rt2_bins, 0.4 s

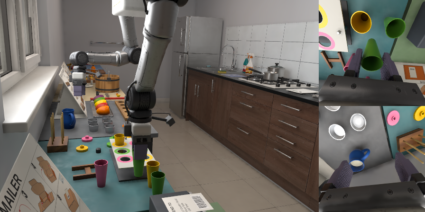R 244 -182 984, 1 15 -99, 18 97 15, 94. L 83 451 923, 0 0 -100, 9 100 0, 41. Base. Camera 265 1199 1262, -30 -92 -24, -95 30 4

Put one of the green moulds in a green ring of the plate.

0 128 128 128 128 128 128 0 110 58 139 128 128 128 152 128 128 128
